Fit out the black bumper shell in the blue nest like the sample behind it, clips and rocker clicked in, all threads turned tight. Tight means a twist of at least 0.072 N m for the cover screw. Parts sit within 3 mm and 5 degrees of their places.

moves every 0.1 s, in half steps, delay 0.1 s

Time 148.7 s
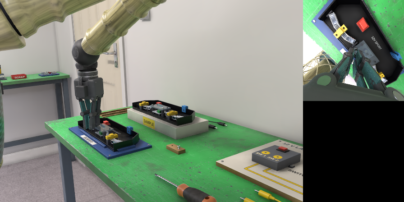C513 R445572493499600500592501461008e518456418

R489502511500578500500e490494519
R489502515500596500500e486488525
R491502516500600500500e485486523
R494500517500600500500e485486521
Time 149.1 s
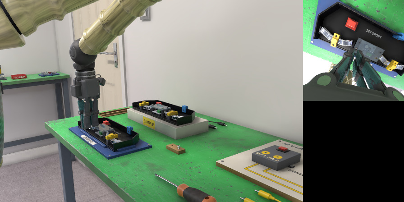C513 R443572495500600500559500419008e516455421

R498500518500600500500
R501500519500602500500
R505500518500600500500
R508500514500586500500
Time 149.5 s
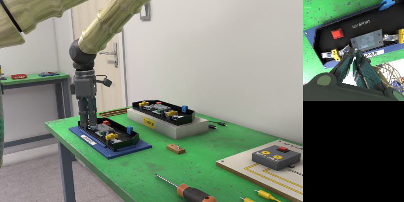C513 R442572499499600500490500401008e513452425

R508500510500566500510
R506500504499540498505
R504500500499510498500
R498500494499464498500e509510495
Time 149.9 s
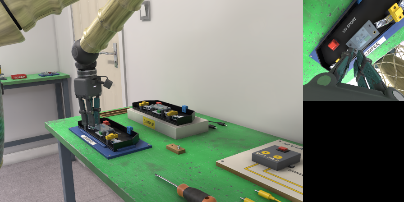C513 R443572501499600500452500412013e511449427

R495500487502424499500
R495500482502406499500
R497500482500402500500
R502500482499402498500
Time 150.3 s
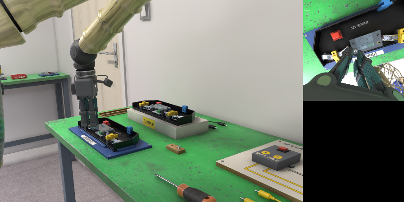C513 R442572498500600500505500400013e513451425

R507502484499402498500
R509500486500402500500e517520478
R510500487500406500500e520522475
R511500489500418500500
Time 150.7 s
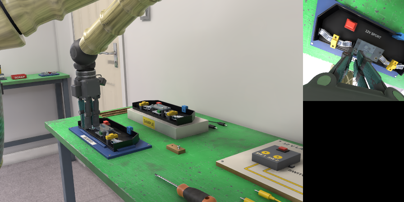C513 R444572495500600500571500429013e516455421

R509502495500436500487
R507502502500462500500
R504502505500492500500
R499500509500540500500
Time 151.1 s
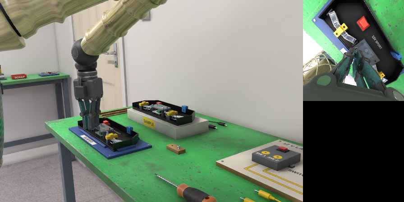C513 R445573493499600500592501462007e518457418

R492500514500580500500
R491500516499598498500e485486523
R494502517501600497500
R498502518502600499500
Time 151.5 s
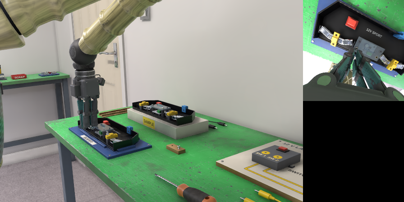C513 R442572495499600499559500419007e516455421

R503502520500602500500
R506500521500602500500
R509502518499600498500e485482517
R512502515499586498500e489484511
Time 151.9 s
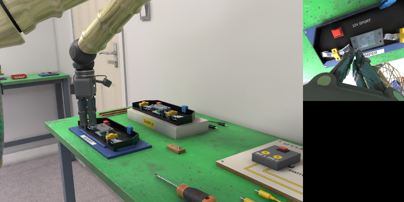C513 R441572500498600500490500401007e513452425

R514500508499568498510e490482506
R511500502499540496506e493488505
hold
R502500499501504497500
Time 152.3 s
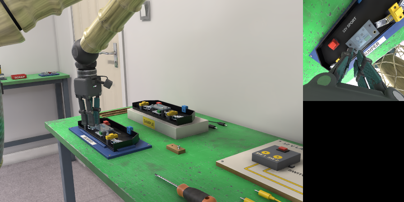C513 R443572501499600500452499412013e512450427

hold
hold
hold
R498500494500460500500
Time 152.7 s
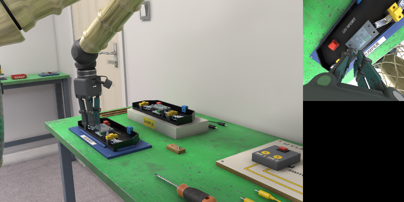C513 R443572501500600500451500413013e511449427

R493500488500420500500
R495502482500404500500
R499502481500402500500
R502500482499402498500
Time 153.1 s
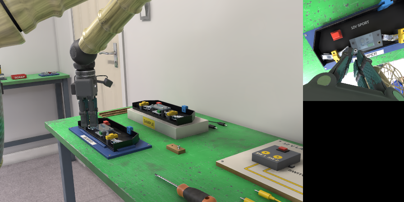C513 R442573498500600500505500400013e513451425

R504500483499402498500e516520481
R508500486500402500500
R512500487500406500500
R511500489500418500500
